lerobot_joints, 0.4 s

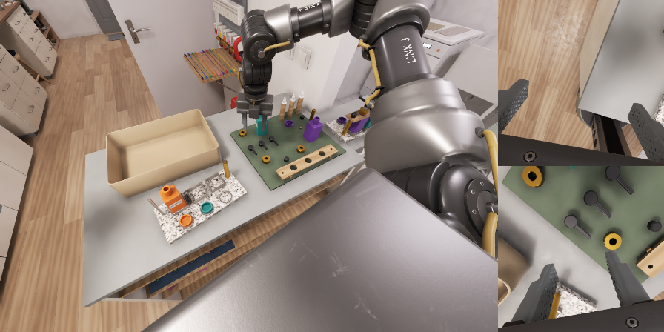R joints 118 41 -125 108 -69 11 13, 519 -341 173, 6 -4 -100, -65 -76 -1, 54. L joints 132 39 -131 100 -72 28 144, 523 357 268, 0 0 -100, 0 -100 0, 110. Torso joints 797. Base. Head -34 53. Camera 112 -42 605, 50 -34 -80, -56 -83 0
{"right_j1.pos": 118.1, "right_j2.pos": 41.4, "right_j3.pos": -125.0, "right_j4.pos": 107.6, "right_j5.pos": -69.4, "right_j6.pos": 11.0, "right_j7.pos": 12.7, "right_grip.pos": 49, "left_j1.pos": 131.6, "left_j2.pos": 39.0, "left_j3.pos": -131.0, "left_j4.pos": 100.5, "left_j5.pos": -72.3, "left_j6.pos": 28.4, "left_j7.pos": 144.4, "left_grip.pos": 100, "t1.pos": 797.0, "forward.pos": 0.0, "left.pos": 0.0, "turn_left.pos": 0.0, "pan.pos": -34.1, "tilt.pos": 52.8}

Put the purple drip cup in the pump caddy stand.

{"right_j1.pos": 116.0, "right_j2.pos": 48.7, "right_j3.pos": -129.8, "right_j4.pos": 97.5, "right_j5.pos": -67.3, "right_j6.pos": 6.8, "right_j7.pos": -5.9, "right_grip.pos": 49, "left_j1.pos": 131.5, "left_j2.pos": 39.0, "left_j3.pos": -131.0, "left_j4.pos": 100.6, "left_j5.pos": -72.3, "left_j6.pos": 28.3, "left_j7.pos": 144.5, "left_grip.pos": 100, "t1.pos": 797.4, "forward.pos": 0.0, "left.pos": 0.0, "turn_left.pos": 0.0, "pan.pos": -34.1, "tilt.pos": 52.8}
